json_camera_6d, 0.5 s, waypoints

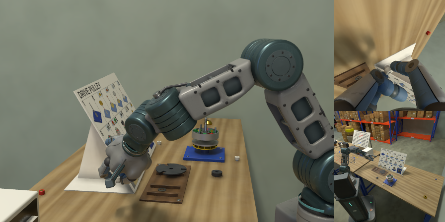R -123 167 1001, -32 55 77, -30 -83 47, 53, tips 0 29 121, 16 0 160, 0 100 154, -16 0 160. Base. Camera 473, 1 -98 -21
{"arm": {"position": [-0.123, 0.167, 1.001], "rotation": [-0.899, 0.081, -0.431, -0.300, -0.830, 0.471], "gripper": 0.053, "thumb": [0.000, 0.029, 0.121], "index": [0.016, 0.000, 0.160], "middle": [0.000, 0.100, 0.154], "ring": [-0.016, 0.000, 0.160]}, "base": [0.000, 0.000, 0.000]}

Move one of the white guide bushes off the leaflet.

{"arm": {"position": [0.006, 0.218, 0.985], "rotation": [-0.932, 0.070, -0.357, -0.251, -0.833, 0.492], "gripper": 0.053, "thumb": [0.000, 0.029, 0.121], "index": [0.011, 0.000, 0.158], "middle": [0.000, 0.101, 0.154], "ring": [-0.011, 0.000, 0.158]}, "base": [0.000, 0.000, 0.000]}
